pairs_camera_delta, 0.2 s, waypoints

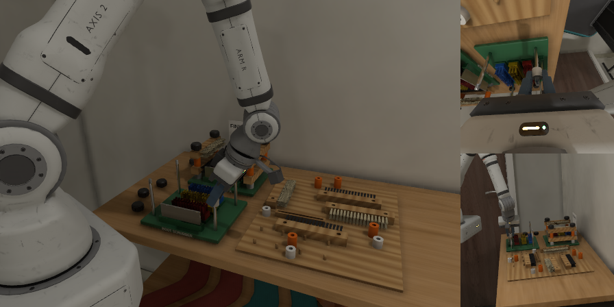R -35 101 777, -43 74 53, -42 35 -84, 19. Camera 491, -2 -93 -38

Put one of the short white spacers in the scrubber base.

position x=+1 y=+28 z=+11 rotation rx=+0.4 ry=+0.0 rz=+0.0 grip=-19
